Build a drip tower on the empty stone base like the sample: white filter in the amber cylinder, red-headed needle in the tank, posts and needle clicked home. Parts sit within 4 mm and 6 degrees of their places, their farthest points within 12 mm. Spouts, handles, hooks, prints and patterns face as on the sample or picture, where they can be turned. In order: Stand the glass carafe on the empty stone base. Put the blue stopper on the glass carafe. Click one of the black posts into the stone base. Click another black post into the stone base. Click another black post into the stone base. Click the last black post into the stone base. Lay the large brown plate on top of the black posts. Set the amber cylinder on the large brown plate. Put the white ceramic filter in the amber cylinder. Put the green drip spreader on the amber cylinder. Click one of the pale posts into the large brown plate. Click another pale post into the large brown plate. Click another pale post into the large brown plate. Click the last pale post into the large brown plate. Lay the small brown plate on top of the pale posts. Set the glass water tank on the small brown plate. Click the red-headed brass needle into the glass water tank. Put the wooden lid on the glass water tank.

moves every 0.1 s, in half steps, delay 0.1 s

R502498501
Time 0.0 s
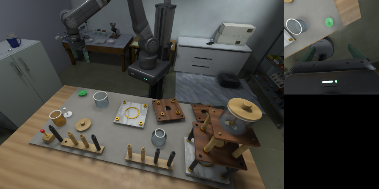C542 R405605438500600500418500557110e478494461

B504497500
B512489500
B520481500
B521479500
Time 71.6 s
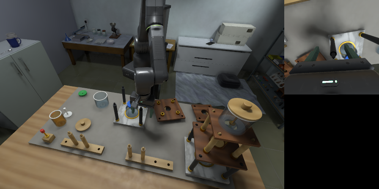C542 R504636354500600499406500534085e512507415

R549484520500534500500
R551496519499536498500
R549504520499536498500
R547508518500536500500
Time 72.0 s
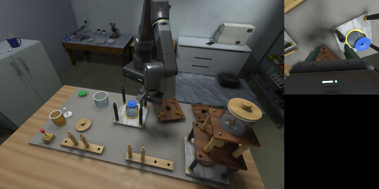C542 R513634358500600499416500554085e516505418

R544510517500534500500
R544514517499534498500
R544516517499536498500
R542516517500536500500
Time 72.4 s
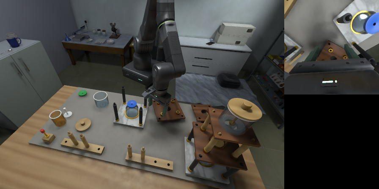C542 R524637361500600499436500577085e522506419

R542518517500536500500
R544520517499536498500
R546520516499536498500
R547522518500536500500
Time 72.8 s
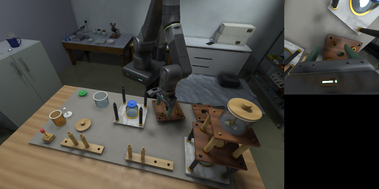C542 R534642365500600500459500591085e528508419

R547526518500534500500
R547532518500532500500
R537534515499528498500
R521530509499518498500
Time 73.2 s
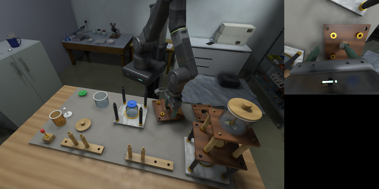C542 R543649368499600500481500598085e536512417

R507518504499510498500
R501508504500504500500
R499500502
hold
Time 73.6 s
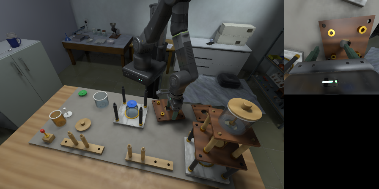C542 R544651368500600500486500599085e537513416

hold
hold
hold
R498500499
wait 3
